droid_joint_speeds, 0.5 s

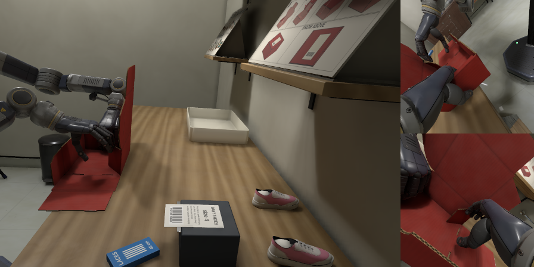R joints 36 29 -70 109 -11 -73 41, 544 -108 872, 38 -4 -92, 92 1 38, 63, tips 15 8 125, 21 86 126, 4 86 125, -12 86 122, -28 88 109. L joints 18 68 -66 42 97 -89 -92, 560 87 817, -1 -2 -100, 35 94 -2, 3, tips 17 -42 123, 23 -61 125, 5 -59 124, -13 -56 121, -27 -56 108. Torso joints 517. Base. Camera 605 -909 1193, 30 91 -30, 95 -28 9

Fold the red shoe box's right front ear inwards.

[0.73, -0.03, -0.05, 0.45, 0.86, 0.07, -0.64, 0.34, 0.000, 0.000, 0.000, 0.000, -0.003, -0.001, 0.000, 0.000, 0.000, 0.000, 0.000, 0.000, 0.000, 0.000, 0.000, 0.00, 0.00, 0.00, 0.00, 0.00, 0.00, 0.00, 1.00, 0.000, 0.000, 0.000, 0.000, 0.000, 0.000, 0.000, 0.000, 0.000, 0.000, 0.000, 0.000, 0.000, 0.000, 0.000, 0.000, 0.000, 0.000, 0.000]
